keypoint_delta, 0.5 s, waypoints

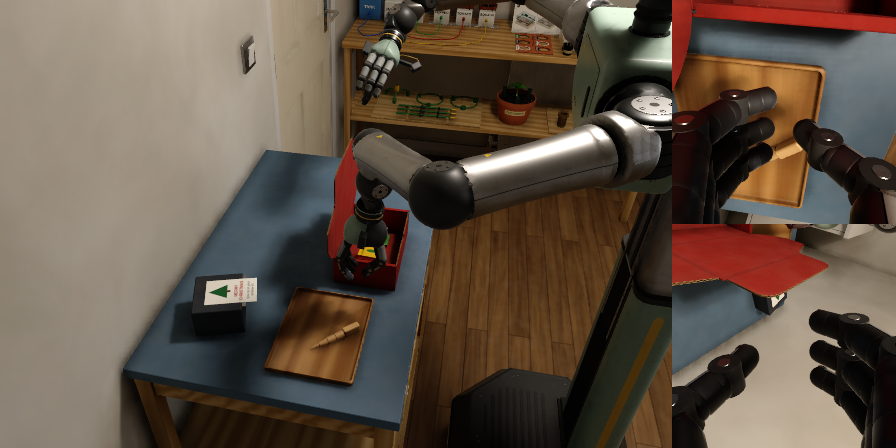R 70 607 1322, -40 52 -75, 9 -80 -60, 35, tips 0 -27 145, 23 26 146, 0 26 146, -23 26 146. L 41 859 959, -12 99 1, 96 12 -24, 12, tips 0 16 145, 23 -14 147, 0 -14 147, -23 -15 147. Base. Camera 977, -1 61 79, 100 1 0

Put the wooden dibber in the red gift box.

R500500500500504503501497498t500499500i500500500m500500500r500500500 L491510475526503481477497518t500516500i500484500m500484500r500484500 B500500500
